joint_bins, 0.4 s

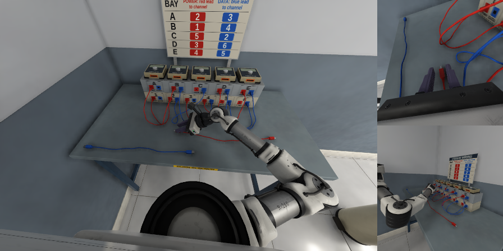R joints 75 75 -93 123 -67 53 -48, 651 92 38, 9 81 -58, 99 -11 0, 28. Torso joints 607. Base. Head 5 50. Camera 247 7 544, 64 6 -76, 9 -100 0

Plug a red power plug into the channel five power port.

128 124 123 124 127 130 119 65 128 128 128 128 128 128
